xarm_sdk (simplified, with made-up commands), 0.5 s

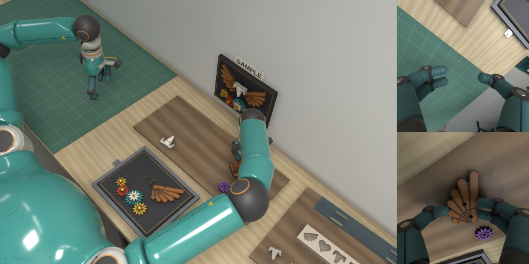R 622 -168 20, 0 -1 -100, -42 -91 1, 46, tips 0 -32 130, 12 31 131, -12 31 131. L 432 295 169, 0 0 -100, -82 -57 0, 52, tips 0 35 132, 12 -34 133, -12 -34 133. Base. Camera 11 -517 1074, 46 41 -79, 71 -71 4
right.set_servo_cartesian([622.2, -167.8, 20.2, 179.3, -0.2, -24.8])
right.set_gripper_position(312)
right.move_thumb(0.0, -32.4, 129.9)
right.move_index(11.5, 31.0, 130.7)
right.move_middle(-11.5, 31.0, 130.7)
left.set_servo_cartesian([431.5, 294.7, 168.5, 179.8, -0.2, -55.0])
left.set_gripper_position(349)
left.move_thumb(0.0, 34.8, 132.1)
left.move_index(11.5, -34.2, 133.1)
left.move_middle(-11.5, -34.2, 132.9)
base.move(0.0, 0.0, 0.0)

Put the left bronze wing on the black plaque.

right.set_servo_cartesian([574.4, -128.2, 58.4, 179.4, -0.3, -9.3])
right.set_gripper_position(210)
right.move_thumb(0.0, -27.5, 127.4)
right.move_index(11.5, 27.4, 129.1)
right.move_middle(-11.5, 27.4, 129.1)
left.set_servo_cartesian([431.4, 294.7, 168.5, 179.8, -0.2, -55.0])
left.set_gripper_position(348)
left.move_thumb(0.0, 34.9, 132.1)
left.move_index(11.5, -33.2, 132.6)
left.move_middle(-11.5, -34.1, 133.0)
base.move(0.1, 0.1, 0.0)
